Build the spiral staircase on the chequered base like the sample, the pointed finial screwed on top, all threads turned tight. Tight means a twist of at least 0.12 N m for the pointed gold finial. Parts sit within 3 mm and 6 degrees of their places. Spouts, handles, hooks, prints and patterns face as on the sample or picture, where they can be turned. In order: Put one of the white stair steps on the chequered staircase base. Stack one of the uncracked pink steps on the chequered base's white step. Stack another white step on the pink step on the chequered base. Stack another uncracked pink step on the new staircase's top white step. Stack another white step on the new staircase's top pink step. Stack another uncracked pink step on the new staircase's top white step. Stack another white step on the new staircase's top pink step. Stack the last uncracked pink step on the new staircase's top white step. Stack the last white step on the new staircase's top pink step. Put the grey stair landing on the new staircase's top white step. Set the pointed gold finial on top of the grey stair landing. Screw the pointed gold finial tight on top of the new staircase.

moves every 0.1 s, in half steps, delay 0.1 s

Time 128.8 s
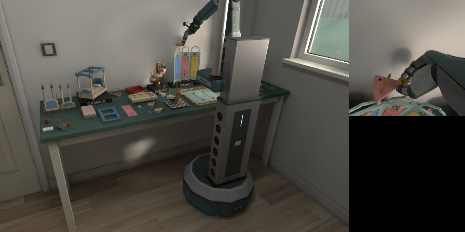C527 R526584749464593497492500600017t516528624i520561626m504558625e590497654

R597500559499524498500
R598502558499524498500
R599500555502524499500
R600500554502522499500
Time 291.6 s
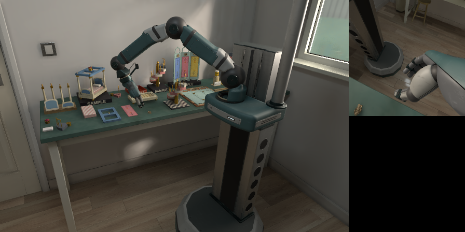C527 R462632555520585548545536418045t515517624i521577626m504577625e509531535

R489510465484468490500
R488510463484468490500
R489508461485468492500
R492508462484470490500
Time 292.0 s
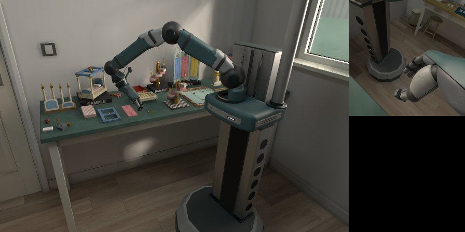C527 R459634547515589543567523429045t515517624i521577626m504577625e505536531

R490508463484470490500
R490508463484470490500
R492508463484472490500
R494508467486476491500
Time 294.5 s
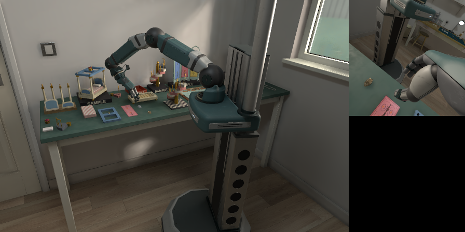C527 R450638585525595518559500419045t515517624i521577626m504577625e484546554

B517499456
B512499466
B508499478
R499500497
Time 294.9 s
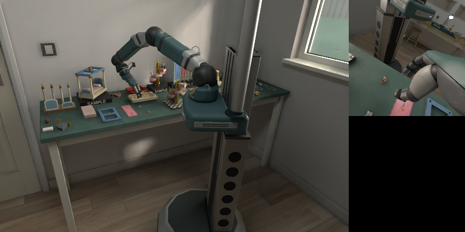C527 R453638598527595515549500413045t515517624i521577626m504577625e483546565

R497500496500498500500 B507500505
B518500516
B531500527
B542501538
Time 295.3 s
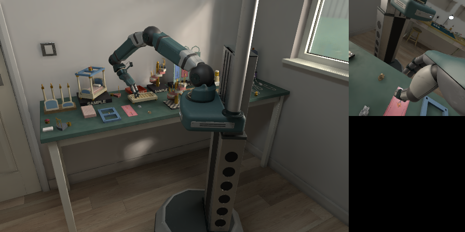C527 R446637596526595515551500414045t515517624i521577626m504577625e478546564

R497500496 B551502548
B558503552
R497500498 B561503554
R497500498 B562503555
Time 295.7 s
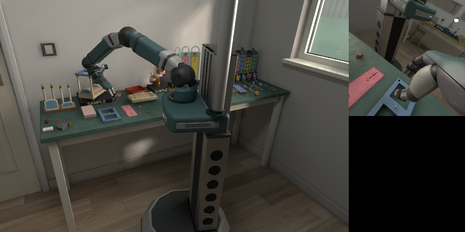C527 R412637578524595519563500422045t515517624i521577626m504577625e451546552

B560503553
B556503549
B548502542
B539502533
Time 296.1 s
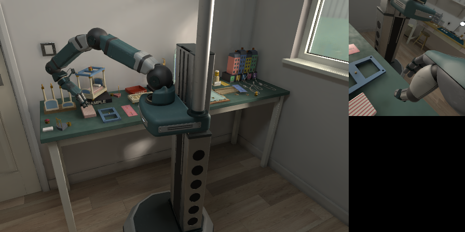C527 R378638552521595523574500433045t515517624i521577626m504577625e420546532

B527501523
R504498504 B514501512
hold
hold
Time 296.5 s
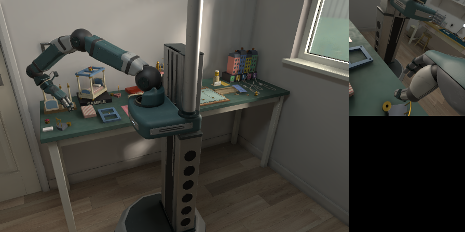C527 R366638541520595524578500437045t515517624i521577626m504577625e407546521

hold
hold
hold
R501500502
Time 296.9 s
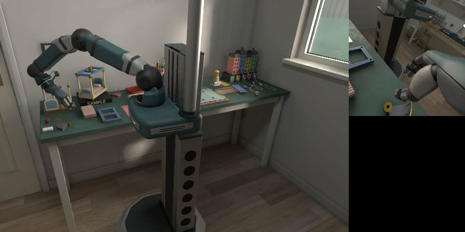C527 R367637541520595524578500437045t515517624i521577626m504577625e407546522

hold
hold
R495514504500500500500 B500500500
R489530509
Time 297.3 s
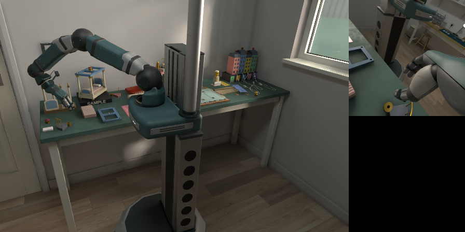C527 R367638542520595524578500437045t515517624i521577626m504577625e407546522

R484542512500502500500
R482546513
R481552514500502500500
R479556516
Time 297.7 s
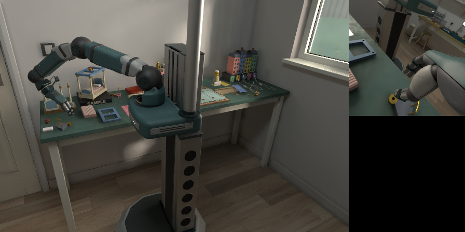C527 R364647544520595523577499436045t515517624i521577626m504577625e404555524

R484556512501502502500
R490552506
R494544502
R497536500
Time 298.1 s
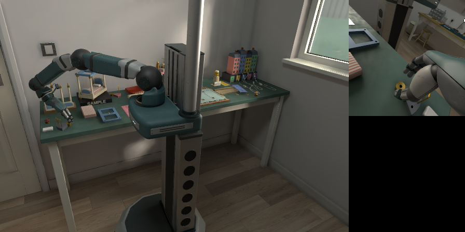C527 R361659547520595523576500435045t515517624i521577626m504577625e401569526

R499526498
R500518500
hold
R500502500
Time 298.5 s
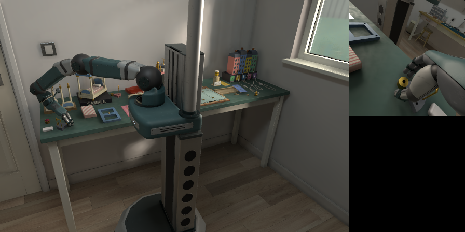C527 R360664547520595524576500435045t515517624i521577626m504577625e401574526

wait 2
Rt500506500i500494500m500495500
hold
Ri500494500m500495500
Rt500504500i500494500m500495500
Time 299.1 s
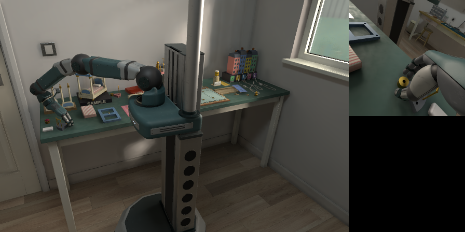C527 R360664547520595524576500435038t515520624i521573626m504574625e401574526

Rt500504500i500494500m500495500
Ri500494500m500495500
Rt500504500i500494500m500495500
Rt500504500i500494500m500495500
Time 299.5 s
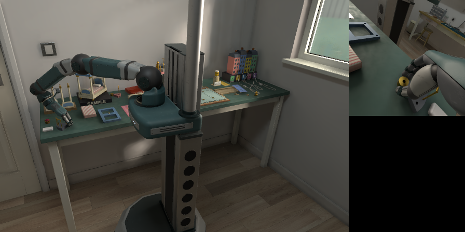C527 R360664547520595524576500435027t515525624i521566626m504568625e401574526

Rt500504500i500493500m500495500
Rt499500500i500498499m500495500
Rm500495500
Rt500506498i500494498m500499499
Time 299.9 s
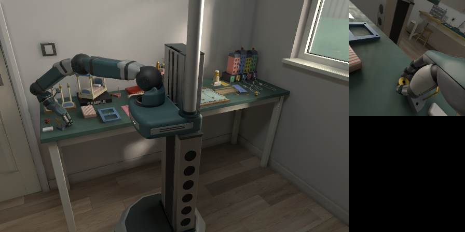C527 R360664547520595524576500435021t515526625i521562626m504563626e401574526

Rt501516496i500489497m500497498
Rt502520495i499487497m500497498
Rm500495498
Rt502518495i499488496
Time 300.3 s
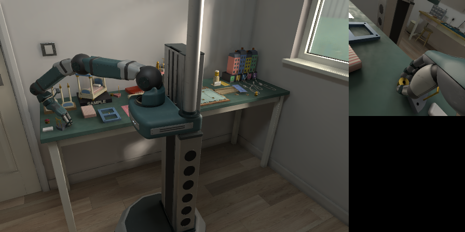C527 R360664547520595524576500435018t515528624i521560626m504562625e401574526

hold
Rt502518495i500487495
Rt502519494i499487495
R500494500t502520494m500494498
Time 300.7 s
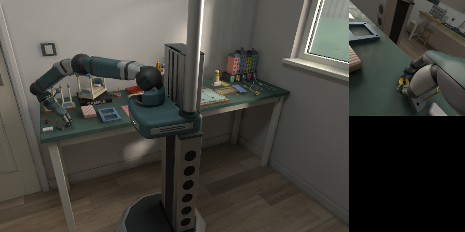C527 R360664547520595524576500435018t515528624i521560626m504562625e401574526

R500482500i499487495
R500464500i499486495m501494497
R501448502t503521493
R505444506506506500500t503522493i499485495m501493497
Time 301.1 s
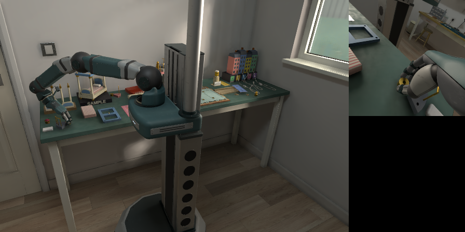C527 R360660547520595524576500435017t515528624i522560626m504562625e401571526

R511454512514516504500t503524492i499484494
R514466517518524506500
R517476520521528506500
R518482521521528506500
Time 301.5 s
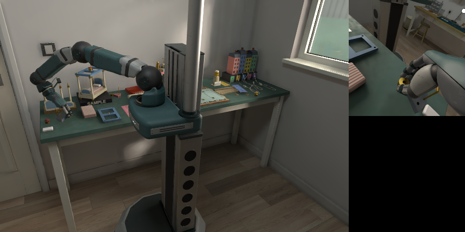C527 R362650549520593530569508428017t515529624i522559626m504562625e404559526

R517482520519528507500
R516482518519530507500
R517484517519530507500
R517484517518530505500
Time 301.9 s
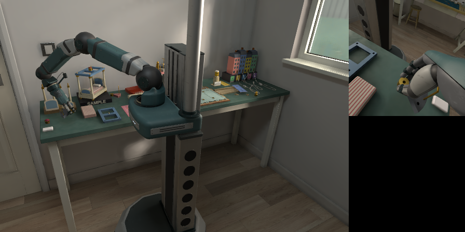C527 R366646554523589539550523417017t515529624i522559626m504562625e408549528

R517482517518530506500
R517482517517530507500
R516482515517532507500
R515482514517532507500
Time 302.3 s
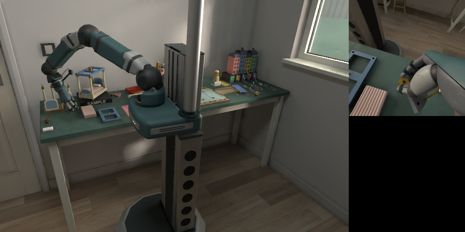C527 R370643558529585545529537412017t515529624i522559626m504562625e412541529

R515484514515532508500
R517484514515532508500t504524492
R516482512515532508500
R515482511514532507500
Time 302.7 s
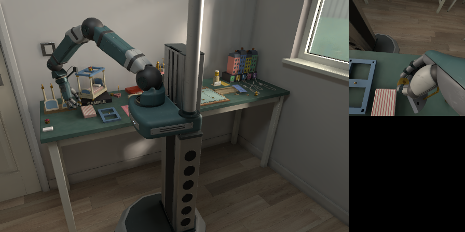C527 R374639561536581547504549413017t515529624i522559626m504562625e417534530

R515482514512532508500
R515482514512532508500
R515482511512532508500
R514484509512532508500
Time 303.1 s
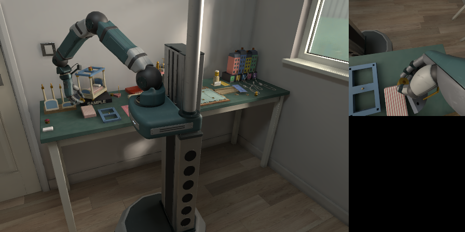C527 R377635564543578546480557421017t515529624i522560626m504562625e422528530

R512484511511532509500
R512482511511534509500
R511482509511534509500
R511482509509532511500
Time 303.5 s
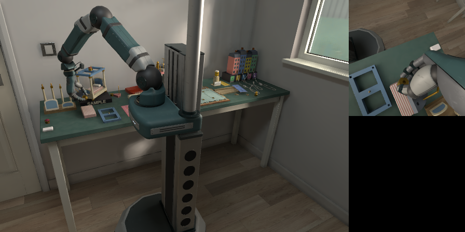C527 R380631566548577541457562434017t515529624i522560626m504562625e428522530

R511482509509532511500
R511482509509534511500
R509482511509534511500
R509482511506534510500
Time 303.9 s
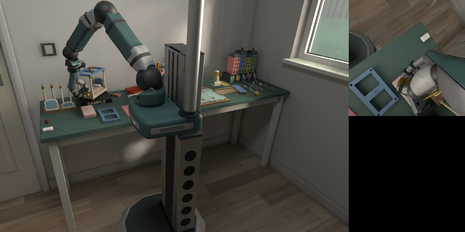C527 R383628568552579533437561452017t515529624i522560626m504562625e433517529

R511482509506534510500
R509480511506532510500
R509480511506532513500
R508482509506534513500
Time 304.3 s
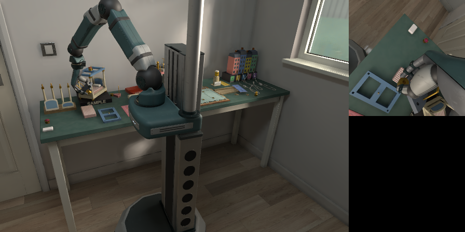C527 R385624570553582524423558473017t516529624i522560626m504562625e439513528

R508482509505534512500
R506482510505532512500
R508482512503532513500t505524492
R509480511503534513500
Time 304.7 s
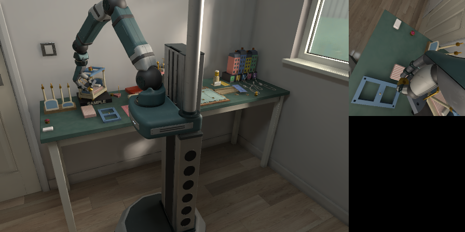C527 R386620571549586514414550497017t516529624i522560626m504562625e444509526

R506480510505534514500
R506482510503532516500
R508482512502532514500
R508482512502532514500
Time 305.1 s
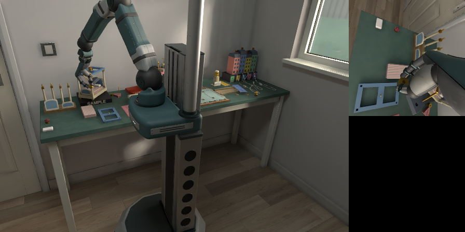C527 R388616573542591504411540521017t517529624i522560626m504561625e450506524

R505482512500532516500
R506482513502532517500
R508482512502532517500
R508480512500532516500t502524492i498483493
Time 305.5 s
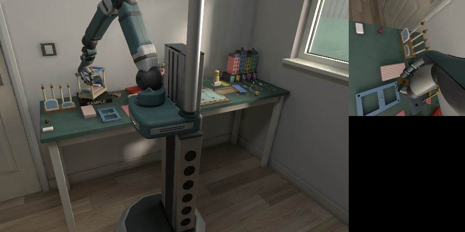C527 R388612576530595496415529543017t517529624i522560626m504561625e455503522

R506482513499532517500
R507482515500530518500
R509482513500530518500
R507482515500530518500
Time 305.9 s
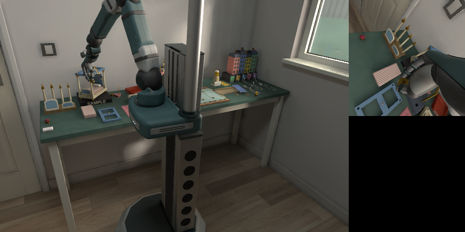C527 R389609578515598490424518563017t517528624i522560626m504561625e459501520

R507482515499530520500
R507482515499530520500
R509482513499530520500
R511484512499528520500
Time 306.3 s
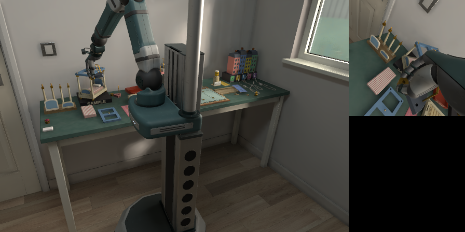C527 R390605581498599487439508579017t517528624i522560626m504561625e464499517

R509484513499528520500
R509486513497524518500
R508488512498520515500t501524492
R507490508498516513500
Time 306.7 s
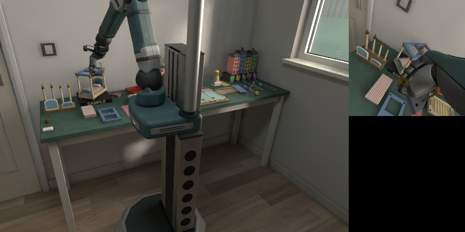C527 R391601584480597488456502590017t517528624i522560626m504561625e467498514

R505492506498512510500
R504494505500508506500
hold
hold
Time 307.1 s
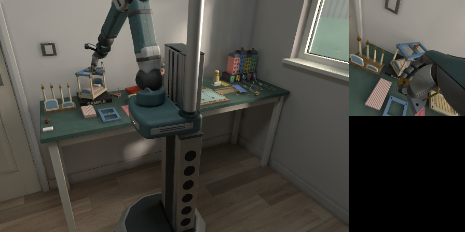C527 R392599585471595489464500593017t516528624i522559626m504561625e469498513

hold
B498500500
B493500501
B486500503
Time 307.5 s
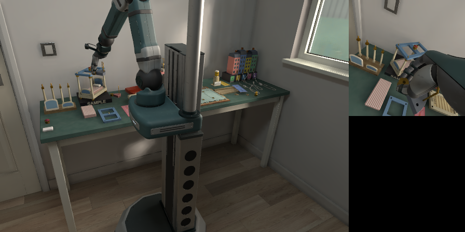C527 R392599585471595489465500594017t516528624i522559626m504561625e469498513

B479500505
B472500507
B466500508
B459500510
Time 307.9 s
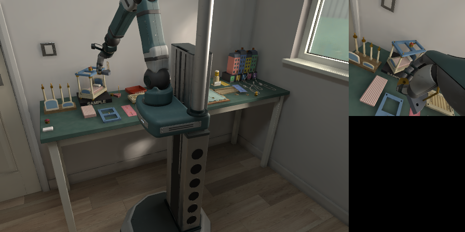C527 R401599588472595489463500593017t516528624i522559626m504561625e477498516

B453499511
B448499512
B443499511
B439499511
